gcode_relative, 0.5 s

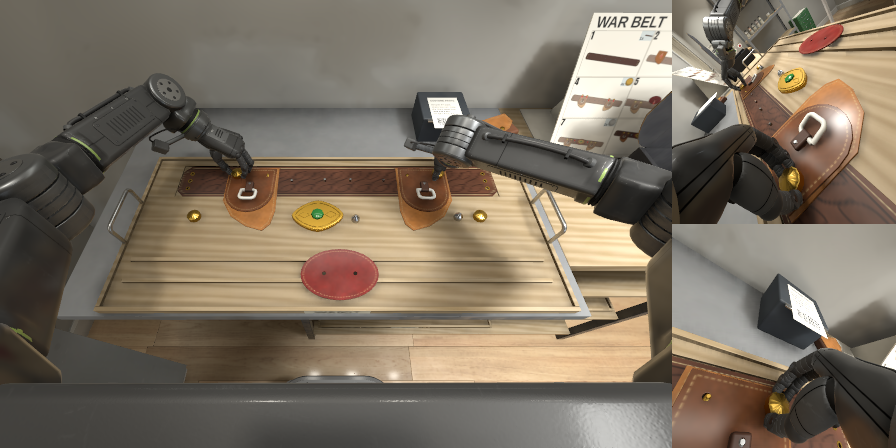R 591 -239 31, 0 1 -100, 88 -48 0, 20, tips 13 23 105, 20 54 105, 5 56 105, -9 35 47, -18 35 43. L 592 231 31, 0 0 -100, 9 100 0, 20, tips 12 -23 104, 20 -55 105, 6 -55 105, -9 -35 47, -18 -35 42. Base. Head 0 58. Camera 125 0 551, 53 0 -85, 0 -100 0

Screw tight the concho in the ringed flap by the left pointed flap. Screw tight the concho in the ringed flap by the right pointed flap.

T1 G91 G1 X0.5 Y-0.2 Z3.2 A0.1 B1.1 C7.2 S21.0
T1 M100 (thumb) -1.0 -16.1 4.4
T1 M100 (index) 1.7 9.5 2.7
T1 M100 (middle) 0.4 8.3 2.4
T1 M100 (ring) -0.3 0.3 -0.2
T2 G91 G1 X0.1 Y-0.3 Z3.2 A-0.1 B-2.2 C7.3 S21.3
T2 M100 (thumb) -2.3 14.8 4.1
T2 M100 (index) 1.5 -10.8 2.9
T2 M100 (middle) 0.3 -9.1 3.0
